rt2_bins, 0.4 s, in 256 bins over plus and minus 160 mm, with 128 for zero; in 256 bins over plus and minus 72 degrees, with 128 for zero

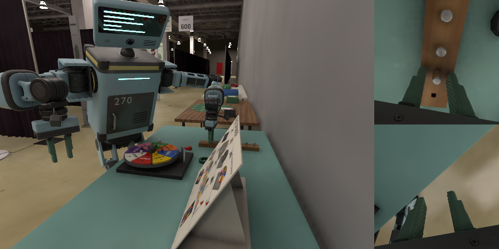R 419 -393 169, 0 0 -100, 13 -99 0, 32. L 371 338 39, 0 0 -100, 52 -85 0, 30. Base. Camera 1121 -467 433, -74 62 -27, 64 77 0

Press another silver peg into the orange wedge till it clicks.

0 128 128 128 128 128 128 180 128 127 128 128 128 128 254 128 128 128
